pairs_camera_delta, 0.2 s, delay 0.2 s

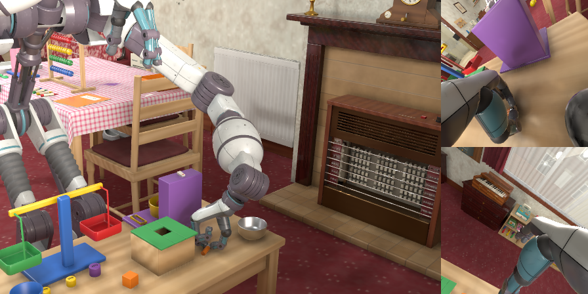R -183 -194 1071, -4 94 33, 71 26 -65, 119, tips 21 -14 152, 30 130 154, 6 130 155. L -36 295 1509, -4 98 22, 96 10 -26, 0, tips 24 -42 133, 28 -70 135, 9 -54 81. Camera 784, 3 -94 -33

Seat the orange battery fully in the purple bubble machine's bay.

R: position x=+0 y=+0 z=+0 | L: position x=+0 y=-7 z=-2 grip=+1 thumb thumb_x=+0 thumb_y=-4 thumb_z=-2 index index_x=+1 index_y=+5 index_z=-2 middle middle_x=+0 middle_y=-1 middle_z=-1
